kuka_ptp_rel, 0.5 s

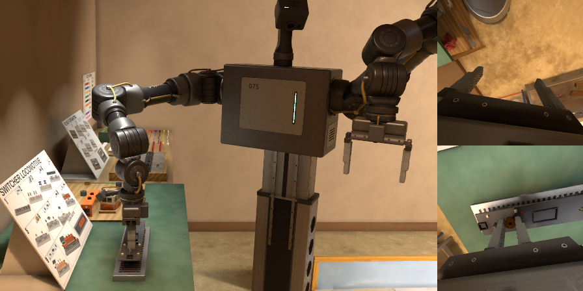R joints 84 30 -106 90 -71 -5 25, 533 -238 69, 0 0 -100, -81 -58 0, 22. L joints -31 139 31 121 -58 29 156, 439 367 349, 0 0 -100, 0 100 0, 110. Torso joints 811. Base. Camera 1477 489 605, -88 -44 -21, -45 89 4

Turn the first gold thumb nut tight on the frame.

R: PTP_REL {A1 -0.63, A2 -0.06, A3 0.75, A4 -0.41, A5 -0.51, A6 -0.39, A7 61.63}
R: GRIP(14.4)
L: PTP_REL {A1 -0.20, A2 -0.06, A3 -0.02, A4 0.12, A5 0.11, A6 -0.28, A7 0.10}
SET_torso({t1 1.8})
